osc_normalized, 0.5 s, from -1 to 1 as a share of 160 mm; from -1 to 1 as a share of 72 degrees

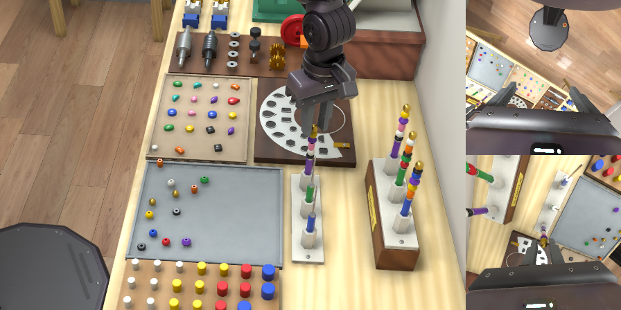R 603 -452 167, 0 0 -100, -100 0 0, 23. L 304 -52 413, 0 0 -100, 0 100 0, 110. Base. Camera 85 -1170 922, 32 65 -69, 90 -43 2

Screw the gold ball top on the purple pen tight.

[0.001, -0.001, -0.001, -0.001, 0.003, 0.824, 0.58, 0.001, 0.002, 0.000, 0.000, 0.000, 0.000, -1.00, 0.000, 0.000, 0.000]
